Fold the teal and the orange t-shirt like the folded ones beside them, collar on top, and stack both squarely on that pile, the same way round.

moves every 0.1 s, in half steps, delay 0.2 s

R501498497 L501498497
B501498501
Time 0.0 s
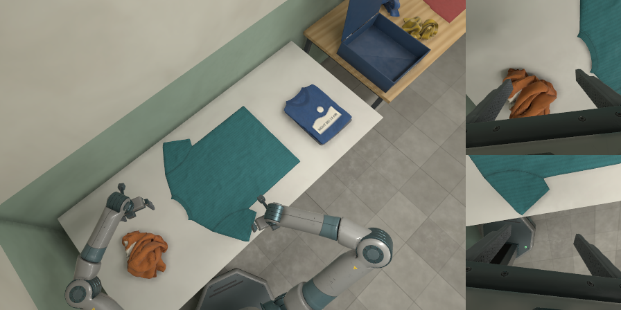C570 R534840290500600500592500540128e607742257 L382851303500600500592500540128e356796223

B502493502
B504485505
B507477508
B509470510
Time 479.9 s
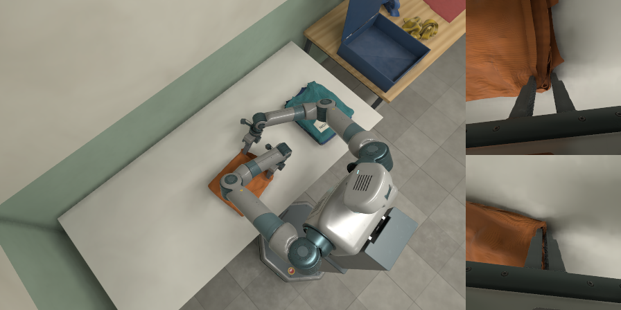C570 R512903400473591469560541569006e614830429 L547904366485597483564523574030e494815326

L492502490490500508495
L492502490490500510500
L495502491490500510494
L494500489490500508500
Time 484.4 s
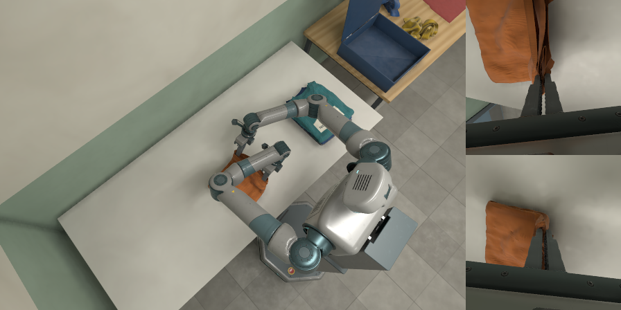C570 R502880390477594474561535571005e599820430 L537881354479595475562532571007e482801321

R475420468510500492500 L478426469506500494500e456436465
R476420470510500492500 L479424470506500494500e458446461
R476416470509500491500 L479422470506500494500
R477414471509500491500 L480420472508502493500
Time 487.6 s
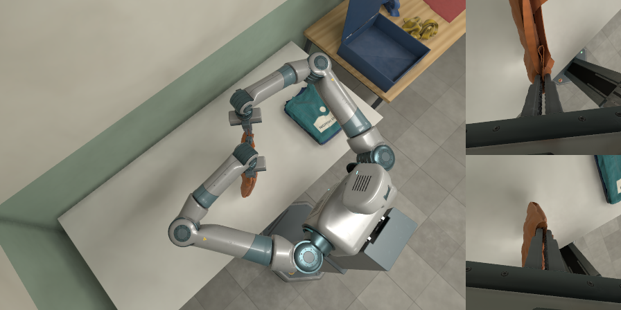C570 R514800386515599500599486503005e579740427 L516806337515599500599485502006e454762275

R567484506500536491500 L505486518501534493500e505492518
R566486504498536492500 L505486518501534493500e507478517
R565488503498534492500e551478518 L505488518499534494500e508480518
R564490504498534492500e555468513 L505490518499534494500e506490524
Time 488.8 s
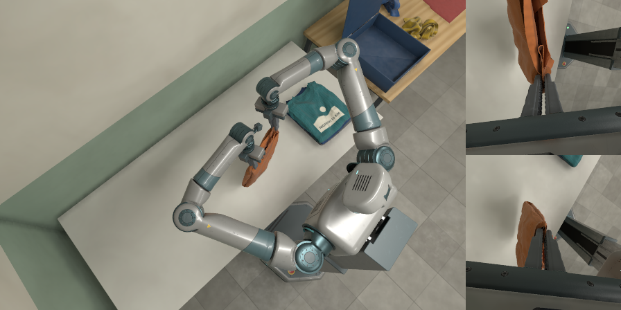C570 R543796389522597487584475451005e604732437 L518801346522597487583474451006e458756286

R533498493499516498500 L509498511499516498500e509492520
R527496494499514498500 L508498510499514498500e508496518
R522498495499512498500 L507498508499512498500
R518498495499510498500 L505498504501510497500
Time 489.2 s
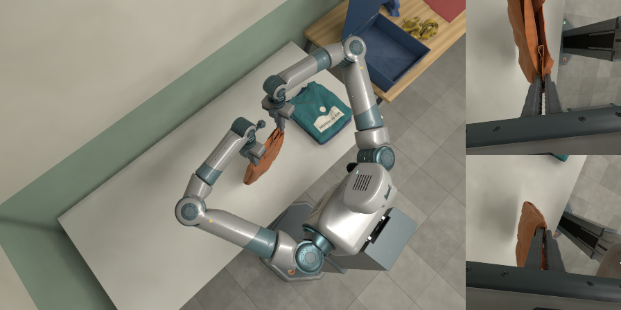C570 R549795388521596484578473443005e610732439 L519801348522596484577473443006e459754290

L504498503
R509498495500504500500 L503498501500504500500
hold
L504498498500502500500
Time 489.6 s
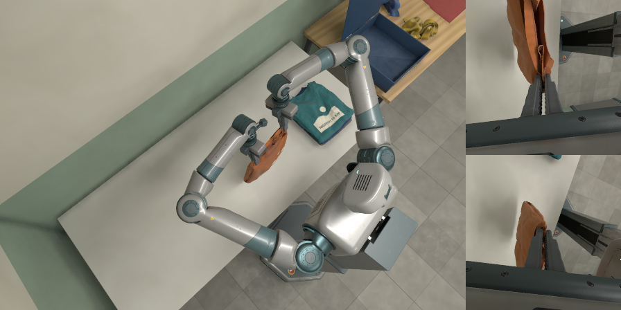C570 R552795388521596482573472438005e613732439 L520801350522596482573472438006e460754292

L503498496
hold
hold
L501498497
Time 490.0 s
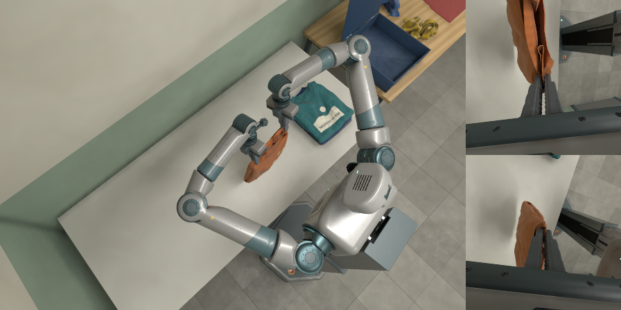C570 R553795388521596482573472437005e614732440 L520801350521596482572472437006e461754293

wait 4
B500499500
B500493499
B500485498
B500476497
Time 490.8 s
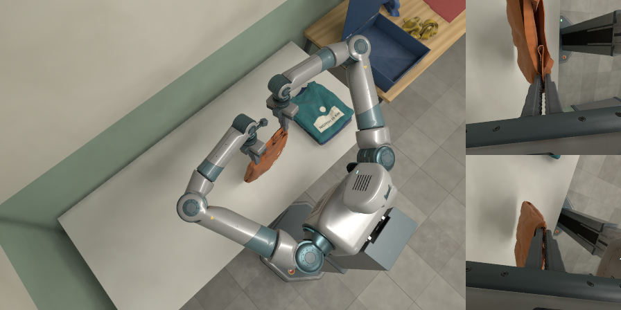C570 R553795388521596482573472437005e614732440 L520801350522596482572472437006e461754293

B500467495
B500458494
B500452493
B500446492
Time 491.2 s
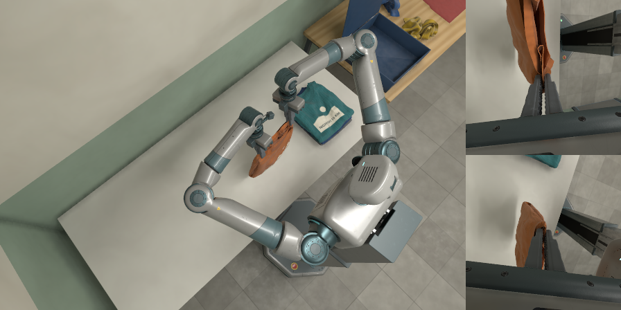C570 R561795397521596482572472436005e622732447 L528801360522596482571472436006e467754302

B500442492
B500438492
B500435491
B500433490
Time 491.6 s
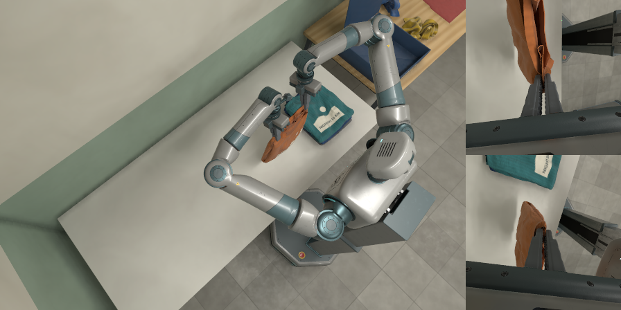C570 R581795417520596481571472435005e641732464 L546801381521596481570472434006e483754323

B500433490
B500433490
B500435491
R500496496 B500439491
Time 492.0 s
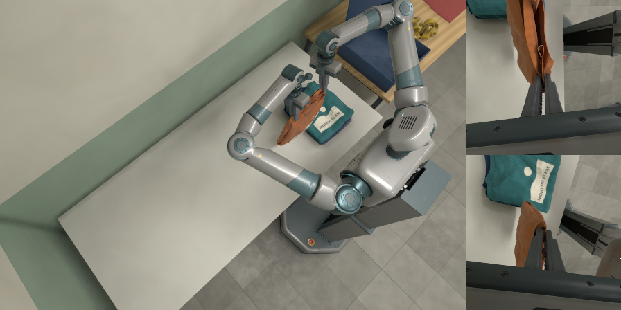C570 R601795438520596481569472433005e665732485 L566801402520596480568472433006e503754349

B500444492
B500450493
B500456494
B500463494
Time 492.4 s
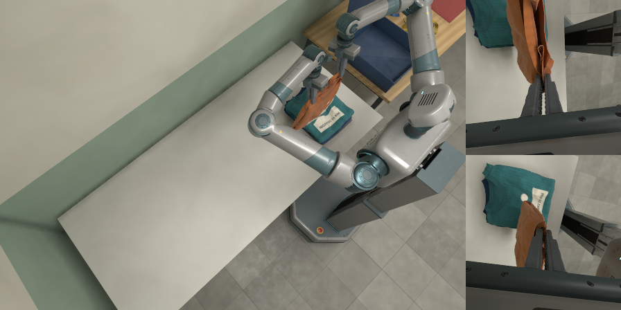C570 R626795461519596480567472431005e689732504 L590801427520596480566472431006e523754372

B500471496
B500479497
B500488498
hold
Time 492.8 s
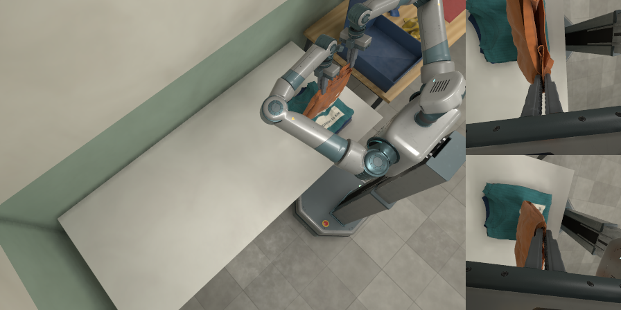C570 R638795471519596480566472430005e703732516 L601801437519596479565472430006e535754386

hold
B500500500
hold
hold
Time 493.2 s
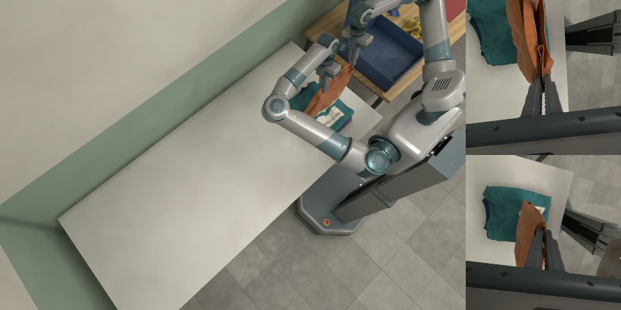C570 R639795473519596480566472430005e706732518 L603801439519596480565472429006e538754388

hold
hold
hold
hold
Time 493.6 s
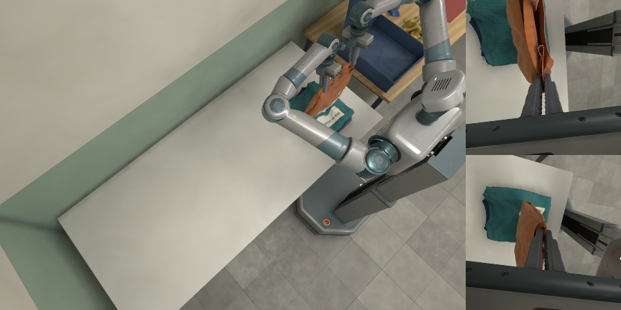C570 R640795474519596480566472430005e706732518 L603801440519596479565472429006e538754389

hold
hold
hold
L503498496
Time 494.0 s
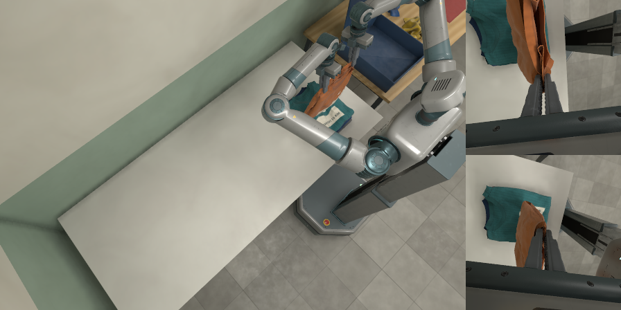C570 R640795473519596480566472430005e706732518 L603801439519596480565472429006e538754389

R504498495 L504498495
R506498494 L506498494
R508498493 L508498493
R511498491 L511498491
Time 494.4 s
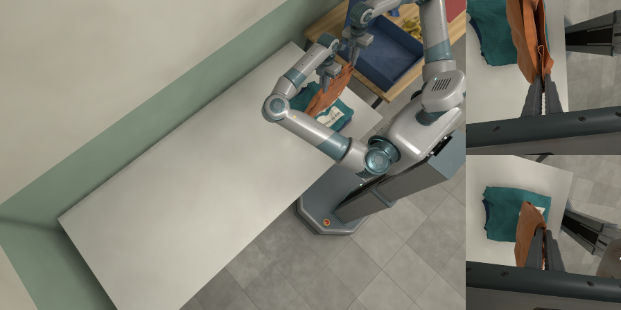C570 R640795473519596480566472430005e706732518 L603801439519596480565472429006e538754389

R513498491 L513498491
R517498489 L517498489
R520498487499500498500 L518500488499500498500
R522500486 L522500486
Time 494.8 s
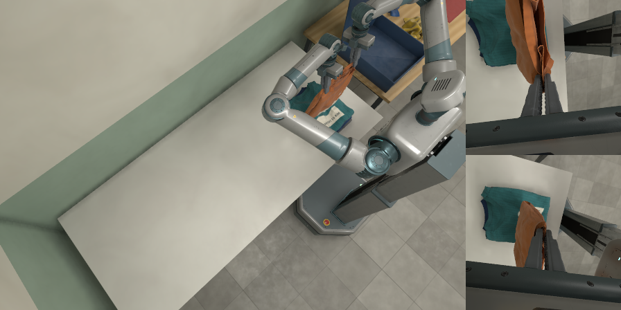C570 R642795472519596480566472430005e708732518 L605801439519596480565472429006e538753389

R524500485 L524500485
R527500483499502498500 L527500483497502499500
R531500481 L529502482
R532502480497502499500 L532502480
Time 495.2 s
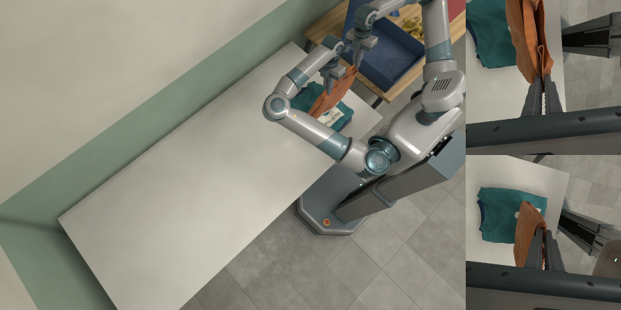C570 R645796470519596479565472430005e710732518 L608801437520596479565471429006e538754390

R534502479497500499500 L534504479499500498500
R535504476496500497500 L535504476498500496500
R537506475 L537506475
R536508473498500496500 L536508473
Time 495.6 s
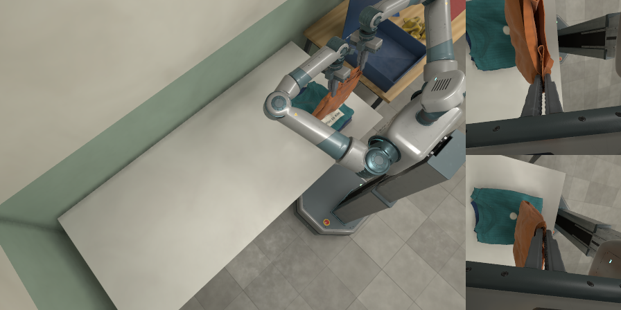C570 R650796468519596478565471430005e713732519 L614802434520595478564470430006e540753392

R537508473 L538508474499502498500
R539510472498502496500 L537510473496502497500
R539510472 L537512473
R536512471496502497500e518500499 L536514471
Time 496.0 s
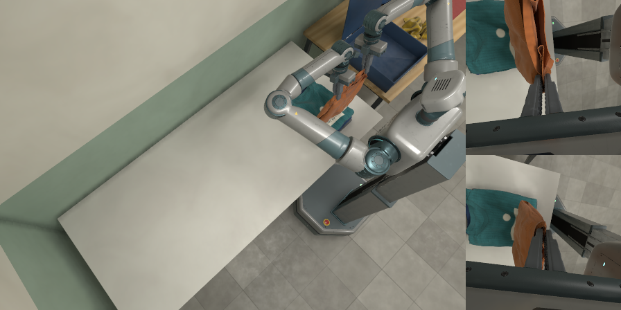C570 R656798464521595477565469430005e716733519 L620803430521595477564469430006e540754393

R534512470e516492496 L534514470498500496500
R531514469498500496500e512482493 L531514469
R529514470498500496500e509480491 L526514469498500496500
R526514472498500496500e507480492 L523514471
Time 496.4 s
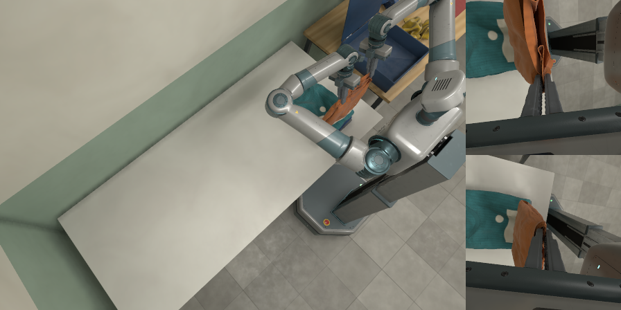C570 R661800460522595476564467430005e720733519 L625805427522595476563467430006e542755395

R522516474496502497500e505484493 L521516472496500497500
R520518475496502497500e502488495 L520518475496500497500
R517518477496500497500e498492496 L518520479496500497500
R516520480496500497500e496496497 L516520480498500496500
